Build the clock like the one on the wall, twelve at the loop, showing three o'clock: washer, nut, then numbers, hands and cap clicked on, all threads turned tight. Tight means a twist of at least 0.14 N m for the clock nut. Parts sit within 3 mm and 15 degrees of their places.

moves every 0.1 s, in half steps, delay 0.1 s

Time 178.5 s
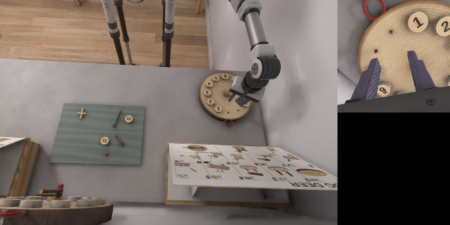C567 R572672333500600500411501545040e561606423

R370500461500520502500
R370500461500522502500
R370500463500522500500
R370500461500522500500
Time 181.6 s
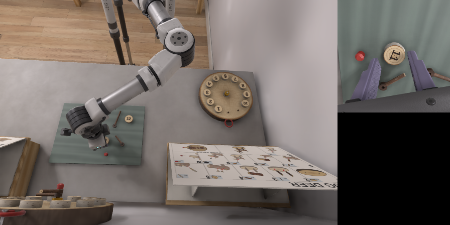C567 R442688295500600500465500594040e513615351

R502524500
hold
hold
R500498500500500500481
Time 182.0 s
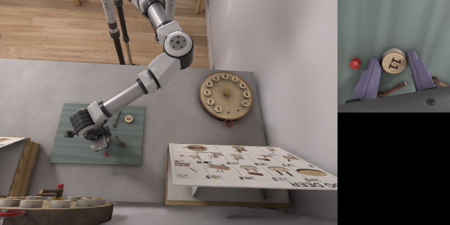C567 R442692295500600500465500594040e513617351

hold
hold
hold
hold
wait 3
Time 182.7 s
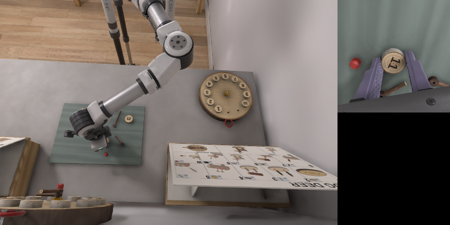C567 R442692295500600500465500594033e513617351

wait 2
R500486500
R502468500500496500500
R510438503500470500500
R526418507502440500500
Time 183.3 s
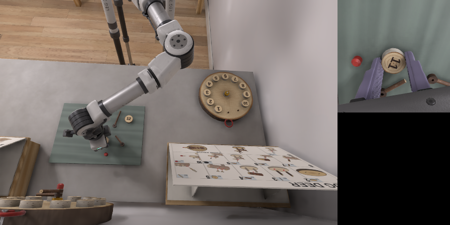C567 R442688295500600499463501593033e513613352

R561414515502420500500
R595428525502416500500e571460550
R621454530500416498500e589474567
R630478533500416498500e588480575
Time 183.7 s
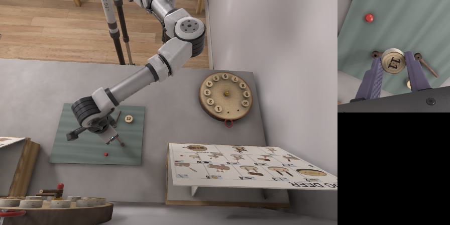C567 R456672298499600500421500561033e527605361

R634494535502416498500
R634498535502416500500
R634500535502416500500
R634500535500416498500
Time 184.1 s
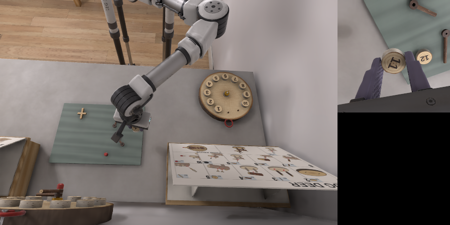C567 R483670305499600500400500508033e542602378

R634500535500416498500
R632500533500416498500
R634502533502416500500
R634502533502416500500e534498578
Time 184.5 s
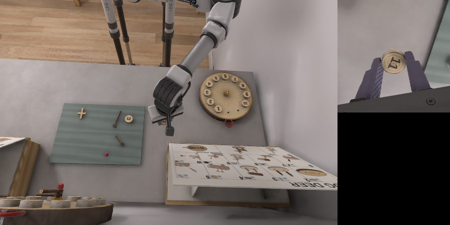C567 R510670312500600500413500451033e552599395

R634500533500416500500e528500574
R632500533500418498500
R634500533500418498500
R634500533500416498500
